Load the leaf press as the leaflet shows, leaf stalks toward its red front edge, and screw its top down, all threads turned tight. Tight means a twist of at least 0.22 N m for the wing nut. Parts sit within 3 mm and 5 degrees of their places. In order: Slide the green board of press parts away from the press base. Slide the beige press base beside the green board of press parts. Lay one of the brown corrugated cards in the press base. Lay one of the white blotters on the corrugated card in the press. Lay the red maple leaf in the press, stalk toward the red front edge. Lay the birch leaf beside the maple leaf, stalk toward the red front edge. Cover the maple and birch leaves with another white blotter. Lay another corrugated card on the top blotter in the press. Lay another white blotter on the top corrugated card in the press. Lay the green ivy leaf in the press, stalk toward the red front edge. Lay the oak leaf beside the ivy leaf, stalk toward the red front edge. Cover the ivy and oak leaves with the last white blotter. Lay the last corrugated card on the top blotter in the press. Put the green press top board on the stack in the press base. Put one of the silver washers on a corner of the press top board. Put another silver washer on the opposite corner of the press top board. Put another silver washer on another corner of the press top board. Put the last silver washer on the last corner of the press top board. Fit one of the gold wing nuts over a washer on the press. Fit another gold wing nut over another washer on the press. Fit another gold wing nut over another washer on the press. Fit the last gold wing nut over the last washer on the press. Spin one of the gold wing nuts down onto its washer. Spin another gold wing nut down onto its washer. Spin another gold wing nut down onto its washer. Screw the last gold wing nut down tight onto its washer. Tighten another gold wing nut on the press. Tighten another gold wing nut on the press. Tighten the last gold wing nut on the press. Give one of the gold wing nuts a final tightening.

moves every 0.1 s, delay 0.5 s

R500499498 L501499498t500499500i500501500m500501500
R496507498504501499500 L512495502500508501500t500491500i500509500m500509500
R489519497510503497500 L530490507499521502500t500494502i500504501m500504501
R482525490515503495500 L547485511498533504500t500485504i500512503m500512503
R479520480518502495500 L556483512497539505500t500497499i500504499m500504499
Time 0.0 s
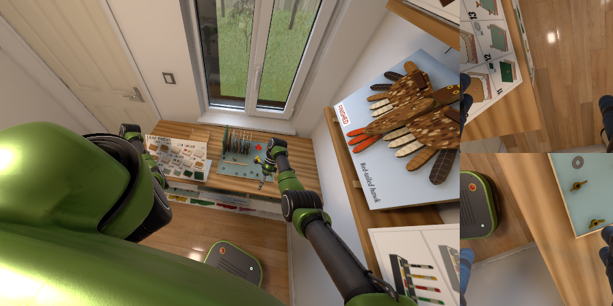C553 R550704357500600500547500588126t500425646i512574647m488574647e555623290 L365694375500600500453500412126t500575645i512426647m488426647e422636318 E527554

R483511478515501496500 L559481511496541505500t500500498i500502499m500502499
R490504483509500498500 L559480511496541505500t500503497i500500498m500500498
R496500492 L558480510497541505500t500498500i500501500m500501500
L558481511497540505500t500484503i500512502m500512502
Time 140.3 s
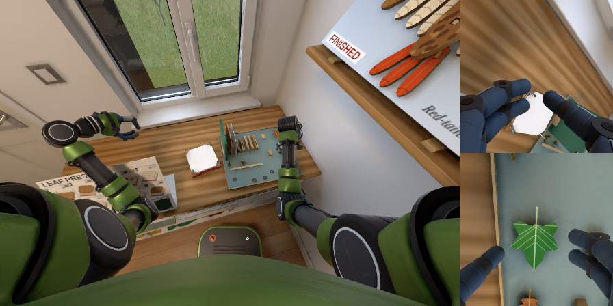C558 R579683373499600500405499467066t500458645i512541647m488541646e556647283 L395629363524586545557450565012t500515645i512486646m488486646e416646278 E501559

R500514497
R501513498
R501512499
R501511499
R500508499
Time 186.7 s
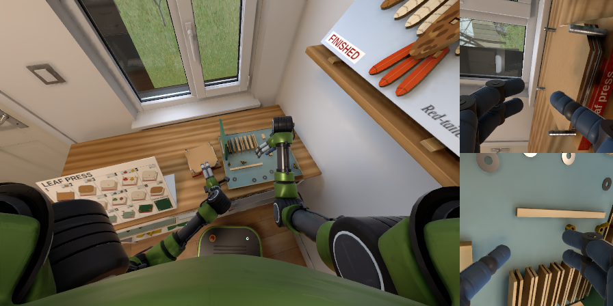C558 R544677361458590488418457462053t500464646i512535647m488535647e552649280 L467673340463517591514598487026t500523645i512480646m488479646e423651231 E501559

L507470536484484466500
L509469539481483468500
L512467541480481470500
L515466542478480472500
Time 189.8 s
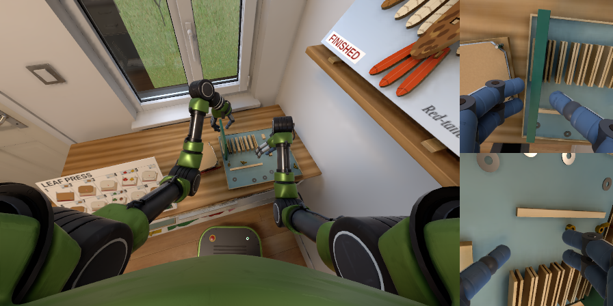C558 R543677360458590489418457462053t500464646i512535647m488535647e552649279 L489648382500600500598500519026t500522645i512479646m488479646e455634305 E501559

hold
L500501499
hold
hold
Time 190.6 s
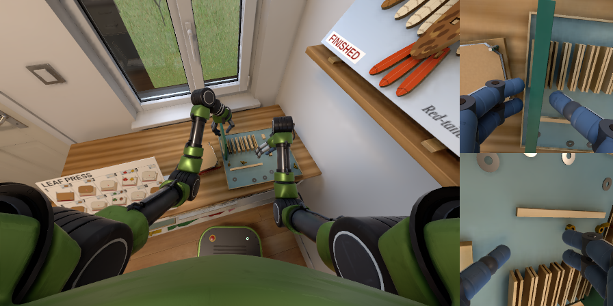C558 R543677360458590489418457462053t500464646i512535647m488535647e552649279 L489655382500600500598500519026t500522645i512479646m488479646e454637302 E501559

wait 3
L500499499500501500500t500497500i500503500m500504500
Lt500496500i500504500
Lm500504500
Lt500496500i500504500m500504500
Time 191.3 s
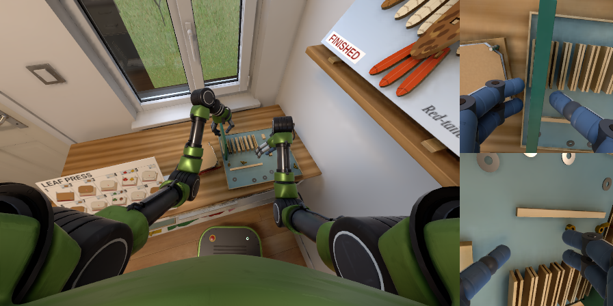C558 R543677360458590489418457462053t500464646i512535647m488535647e552649279 L489655381500600500598500519025t500522645i512480646m488480646e454637302 E501559

Lt500496500i500504500m500504500
Lt500496500i500504500m500504500
L500500500t500496500i500504500m500504500
L500498500t500496500i500504500m500504500
L500487500t500496500i500504500m500505500
L500473499t500495498i500504498m500504498
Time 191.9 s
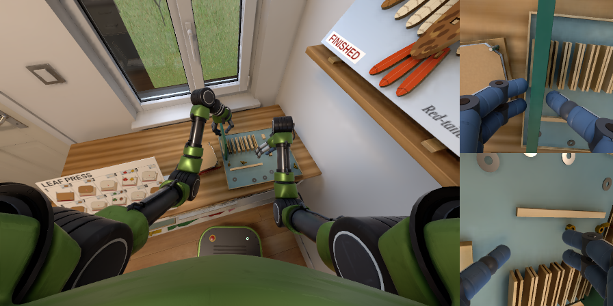C558 R543677360458590489418457462053t500464646i512535647m488535647e552649279 L489655382500600500598500519016t500518645i512484646m488484646e454637302 E501559

L503459500t500484492i500512494m500512494
L503451497501499499500t500475485i500520490m500520490
L494448486509497497500t500475485i500520490m500520490
L482450471519496495500t500483490i500515493m500515493
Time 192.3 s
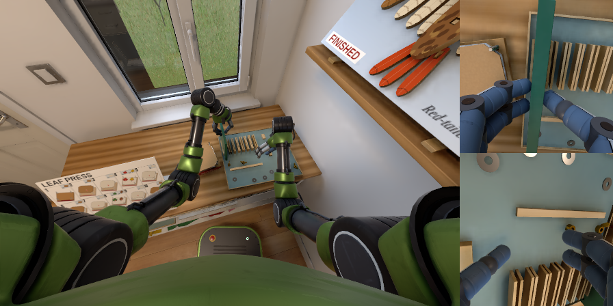C558 R543677361458590489418457462053t500464646i512535647m488535647e552649279 L489654382500600500598500519010t500514645i512487647m488487647e454636303 E501559

L476462468523497495500t500507506i500496504m500497504
L482478477516499497500t500508507i500496504
Lt500506506i500498504m500498504
L498498498i500499501m500499501
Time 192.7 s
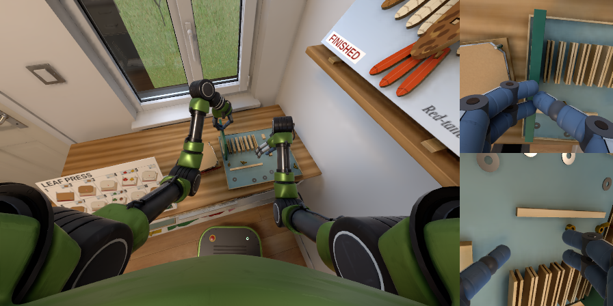C558 R543677360458590488418457462053t500464646i512535647m488535647e552649279 L490642382500600501598499519000t500502639i512496642m488497643e456633307 E501559

Lt500490495i500509496m500509496
Lt500478487i500518491m500519490
Lt500474482i500522488m500522487
Lt500481488i500516492m500517491
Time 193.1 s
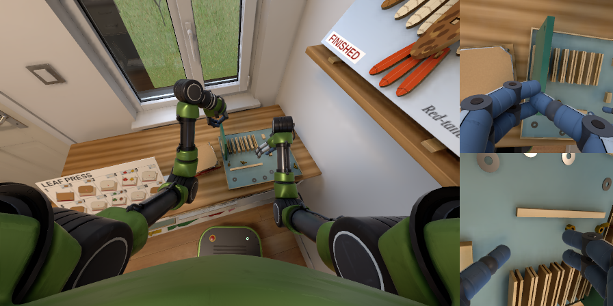C558 R544677361458590489418457462053t500464646i512535647m488535647e553649280 L484629374505597523597490521000t500506645i512494646m488494646e452640300 E501559

L501505501498500500500t500488492i500509495m500510494
L504513506495501501500t500505500i500495500m500495500
L507520510492501502500t500519503i500482502m500482502
L508522511491501503500t500522504i500480503m500480503
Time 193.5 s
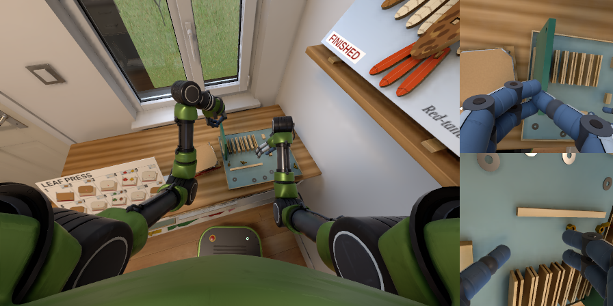C558 R543677360458590488418457462053t500464646i512535647m488535647e552649279 L484630374505597523597490521000t500502643i512498645m488499645e452639299 E501559

L508523511490501503500m500482503
L508522511490501502500i500491501
L508523511490501502500t500503500m500496500
L508523511491501502500m500499500
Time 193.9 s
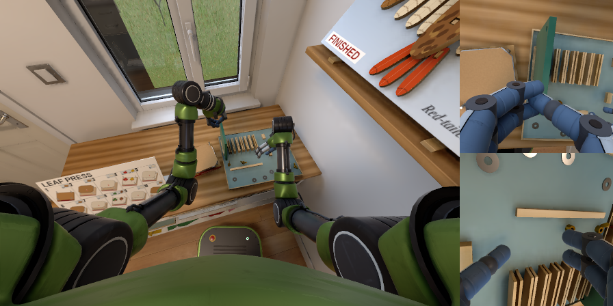C558 R544677361458590489418457462053t500464646i512535647m488535647e552649279 L485633376504598518598492520000t500505642i512495644m488495644e453639300 E501559

L506518508493501502500
Lt500499500i500501500m500501500
hold
hold
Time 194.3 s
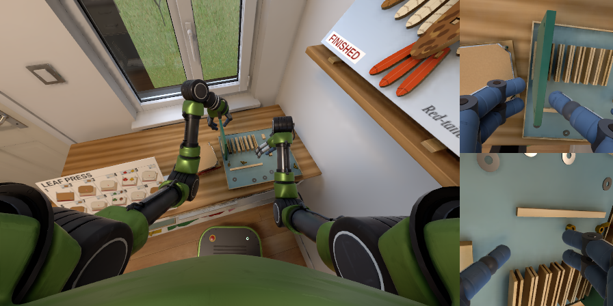C558 R543677361458590489418457462053t500464646i512535647m488535647e552649279 L488641379501600506598497520027t500523645i512479647m488478647e454636304 E501559

hold
hold
hold
hold
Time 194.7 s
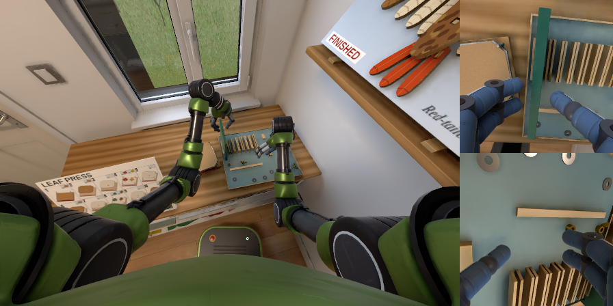C558 R543677360458590488418457462053t500464646i512535647m488535647e552649279 L489646381500600500598500519027t500522645i512479647m488479647e455634306 E501559

L500500499
hold
L500500499
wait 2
L500501500
L499503501
L499507501
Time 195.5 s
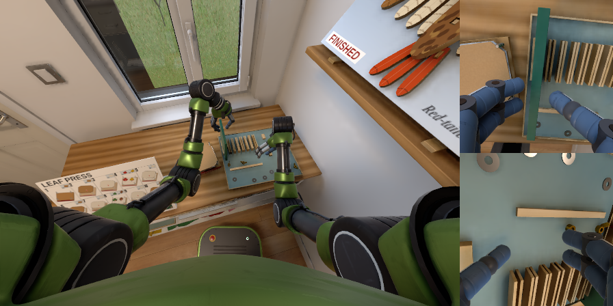C558 R543677360458590489418457462053t500464646i512535647m488535647e552649279 L489646381500600500598500519026t500522645i512479647m488479647e455634306 E501559

L499511500
L499514499
L500515499
L500515499
L500515499
L500511499
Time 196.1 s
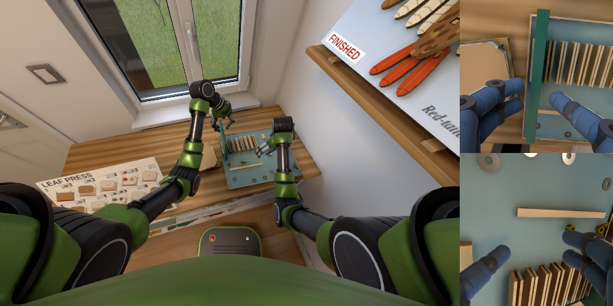C558 R543677360458590489418457462053t500464646i512535647m488535647e552649279 L489647382500600500598500519026t500522645i512479647m488479647e455635305 E501559

hold
hold
hold
Lt500496500i500505500m500505500
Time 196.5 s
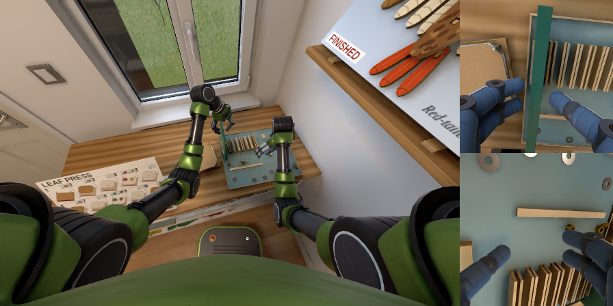C558 R543677360458590489418457462053t500464646i512535647m488535647e552649279 L489653382500600500598500519026t500522645i512479647m488479647e455636303 E501559

Lm500506500
Lt500496500i500505500
Lt500496501i500506500m500506500
Lt500496501i500505500m500506500
Lt500495500i500506500m500506500
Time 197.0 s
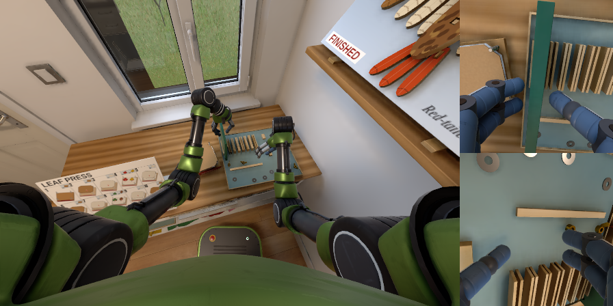C558 R543677360458590489418457462053t500464646i512535647m488535647e552649279 L489655382500600500598500519026t500522645i512479647m488479647e454637303 E501559

Lt500494500i500506500m500506500
Lt500498499i500506499m500501499
Lt500488495i500508496m500509496
Lt500478488i500516492m500518491
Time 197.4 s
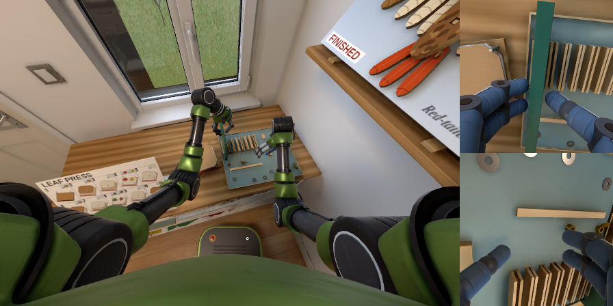C558 R543677360458590489418457462053t500464646i512535647m488535647e552649279 L489655382500600500598500519014t500517646i512486647m488486647e454637303 E501559

Lt500470481i500523487m500524487
Lt500471483
hold
Lt500473484
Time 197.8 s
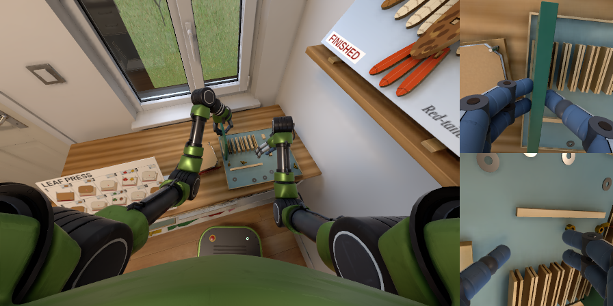C558 R543677361458590489418457462053t500464646i512535647m488535647e552649279 L489655382500600500598500519008t500515646i512489647m488489647e454637303 E501559

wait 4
L500497499
hold
hold
hold
L500492498500500499500
L500484498
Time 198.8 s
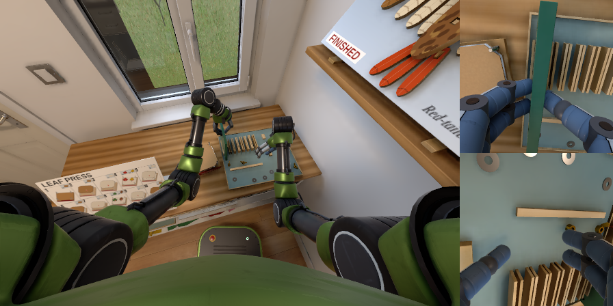C558 R543677360458590488418457462053t500464646i512535647m488535647e552649279 L489655382499600500598501519005t500512644i512490646m488490646e455637303 E501559

L500472498
L501463499501500500500
L504457502503500504500
L506456506505499510500
L504462511509498519500
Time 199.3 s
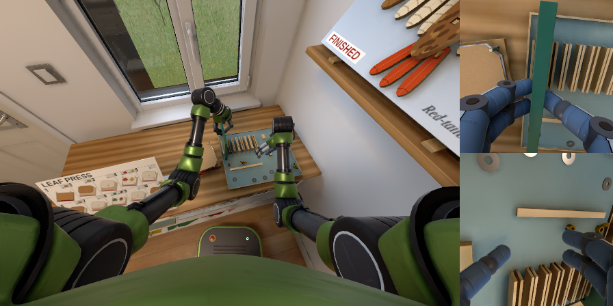C558 R543677360458590488418457462053t500464646i512535647m488535647e552649279 L489653382500600500598500519005t500512644i512490646m488490646e455636303 E501559

L501468515513498526500
L496474514517500529500t500474485i500524487
L491478509518502530500
L485484502519506530500
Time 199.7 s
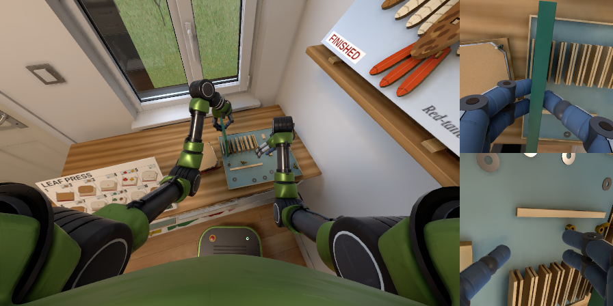C558 R544677360458590488418457462053t500464646i512535647m488535647e552649279 L490641383496600503598503519005t500512644i512489646m488489646e457632308 E501559

L479490495518509530500
L474500487516513529500
L471509481515516529500
L468520474514519528500
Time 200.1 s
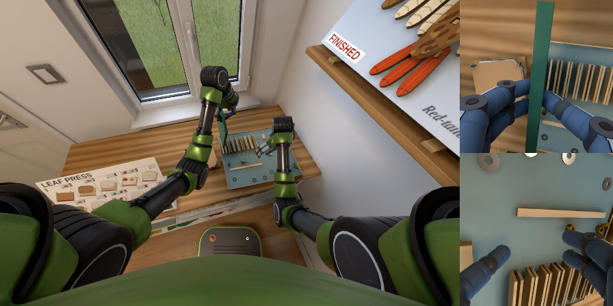C558 R543677360458590488418457462053t500464646i512535647m488535647e552649279 L489631388467592519593529523005t500512644i512489647m488489646e466628310 E501559

L467528470513521527500
L468533464513522525500
L470535461513522525500t500475486m500525487
L474535457513522525500
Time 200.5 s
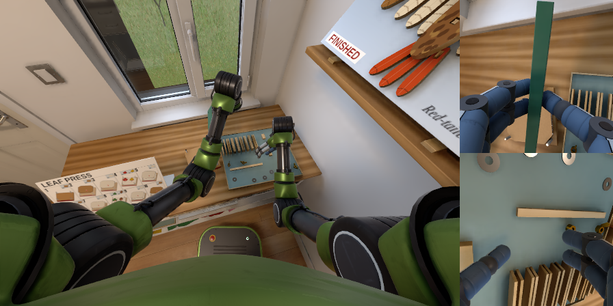C558 R543677360458590488418457462053t500464646i512535647m488535647e552649279 L482629387446575538584550521005t500512644i512489647m488489646e468635300 E501559

L478533455513522525500
L484532456510521527500
L488533458508519529500t500475487i500525486
L493536460505517532500
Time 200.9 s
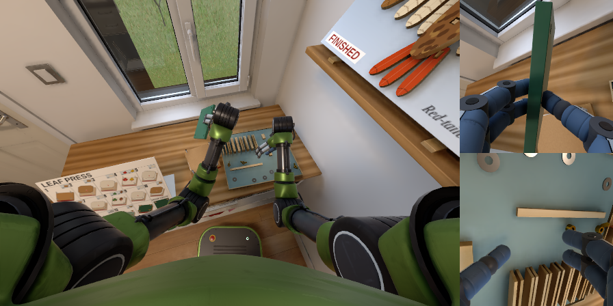C558 R543677360458590488418457462053t500464646i512535647m488535647e552649279 L472638378439549563569571511005t500511644i512489647m488489647e457649276 E501559

L497539460503515533500
L502545459500513533500
L505547459499511532500
L504536469499507523500
